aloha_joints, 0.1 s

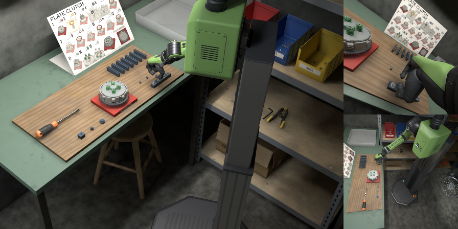R joints -27 34 106 -51 55, 332 -371 921, 0 0 -100, 85 -53 0, 4, tips 17 33 106, 18 61 108, 6 43 74, -10 40 66. Torso joints 930. Base. Camera -80 1304 2317, 14 -71 -69, -97 -22 4
[-0.476, 0.585, 1.852, -0.889, 0.962, 0.05, 0.017, 0.033, 0.106, 0.018, 0.061, 0.108, 0.006, 0.043, 0.074, -0.010, 0.040, 0.066, 0.930, 0.000, 0.000, 0.000]

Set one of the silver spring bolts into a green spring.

[-0.464, 0.571, 1.833, -0.883, 0.936, 0.05, 0.017, 0.033, 0.106, 0.018, 0.061, 0.108, 0.006, 0.044, 0.075, -0.010, 0.040, 0.067, 0.930, 0.000, 0.000, 0.000]
